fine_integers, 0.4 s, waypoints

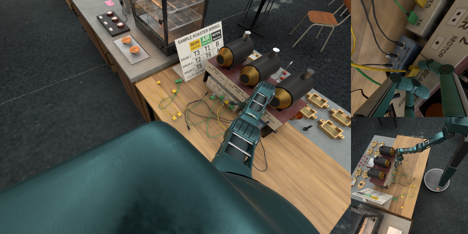R 649 233 152, 56 7 -82, 82 7 57, 43, tips 0 29 106, 27 15 152, -26 15 151. Base. Head 61 60. Camera 62 58 852, 24 43 -87, 87 -49 0
64927,23334,15197,17999,19814,6332,4331,0,2927,10642,2675,1544,15179,-2573,1486,15088,0,0,0,10590,10519

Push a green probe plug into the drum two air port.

64755,23320,15563,17975,19811,6309,4196,0,2933,10636,2565,1496,15234,-2554,1475,15220,-2,0,0,10587,10519
